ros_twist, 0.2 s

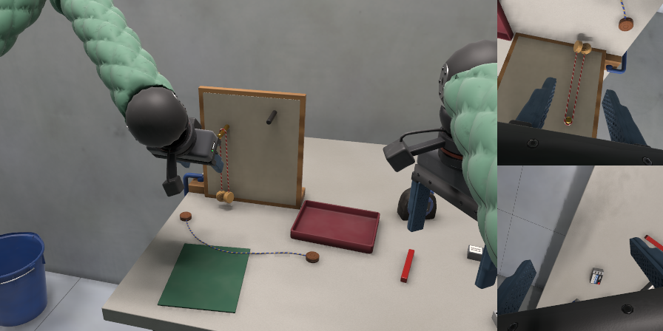R 807 -155 203, 0 0 -100, 0 100 0, 110. L 614 262 160, 46 54 -70, -77 64 0, 55. Camera 404 -518 565, 32 83 -45, 93 -36 -1

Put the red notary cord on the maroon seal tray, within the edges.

right_twist: {linear: {x: 0.000, y: -0.001, z: 0.000}, angular: {x: 0.00, y: 0.00, z: 0.00}}
right_gripper: {position: 0.110}
left_twist: {linear: {x: 0.058, y: 0.063, z: -0.028}, angular: {x: 0.08, y: -0.03, z: 0.09}}
left_gripper: {position: 0.052}
